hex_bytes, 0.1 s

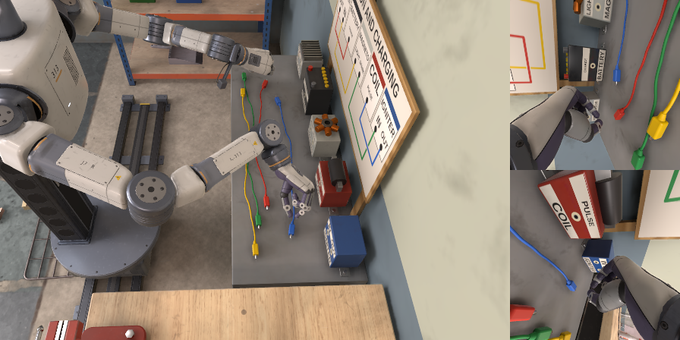R 134 870 474, -12 73 -67, 98 0 -17, 0, tips 16 37 122, 17 55 122, 6 44 72, -10 40 64, -21 39 58. L 64 872 1034, 23 74 63, -95 3 31, 0, tips 16 -37 122, 17 -55 122, 6 -44 72, -10 -40 64, -21 -39 58. Base. Camera 1741, 3 82 58, 100 -4 0

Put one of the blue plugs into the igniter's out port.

81B80C8368017B67F2DDA8008008008008008008008008008008008008008008008237E982881279983DDEB800800800800800800800800800800800800800800800800800800
